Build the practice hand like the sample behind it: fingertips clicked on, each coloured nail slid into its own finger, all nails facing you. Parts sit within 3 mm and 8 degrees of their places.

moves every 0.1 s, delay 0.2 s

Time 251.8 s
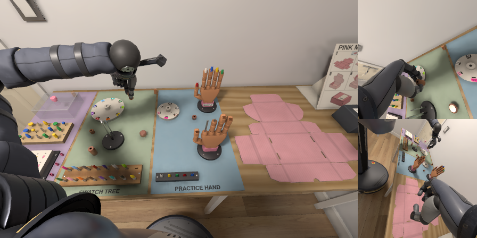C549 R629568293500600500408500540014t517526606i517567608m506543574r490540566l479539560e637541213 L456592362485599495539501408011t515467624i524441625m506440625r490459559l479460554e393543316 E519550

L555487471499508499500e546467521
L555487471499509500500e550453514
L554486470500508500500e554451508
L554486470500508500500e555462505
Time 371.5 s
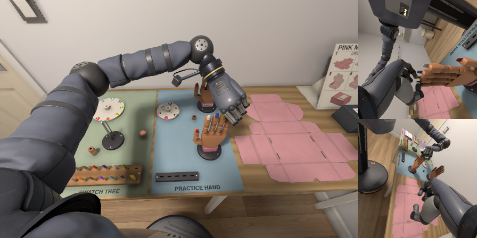C549 R629568293500600500408500540014t517526606i517567608m507544574r490540566l479539559e637541213 L542585326558581495491513599007t517469606i518438608m506457573r490460565l478461558e440560337 E519550

L500499500
L500498500
L500494500
L500488500e501491501
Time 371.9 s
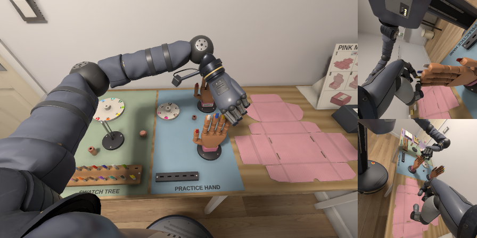C549 R629568293500600500408500540014t517526606i517567608m507544574r490540566l479539559e637541213 L542585326558581495491513599007t517469606i518438608m506457574r490460566l479461560e440559337 E519550

L500482500e500487501
L500477500
L495479500500499500500t500501500i499499500
L488486503499496502500
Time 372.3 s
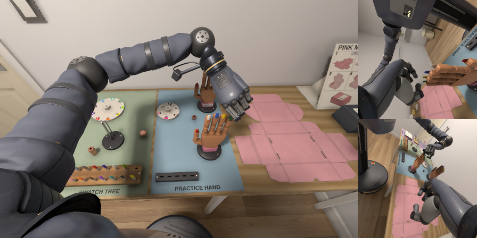C549 R629568293500600500408500540014t517526606i517567608m507544574r490540566l479539559e637541213 L542579326558581495491513599007t517469606i518438608m506457574r490460566l479461560e440556337 E519550

L475491507499492504500t500504500i499496500
L460494511499488506500e460490493
L449495515498484508500t500506501i499494500e451489488
L444496516498482510500t500504500e447490483
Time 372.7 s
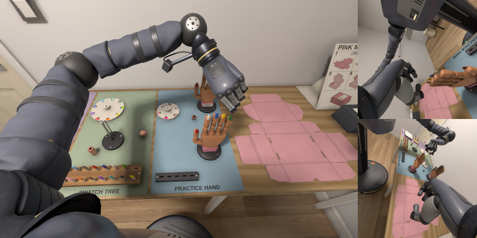C549 R629568293500600500408500540014t517526606i517567608m507544574r490540566l479539559e637541213 L534573328555584499482513597010t517471606i517435608m506457574r490460566l479461560e435553337 E519550

L442496516497481510500t499506500i499494500e449490479
L442496517497481510500e452490476
L442496518497482510500t499505500i499495500
L442496518496482510500
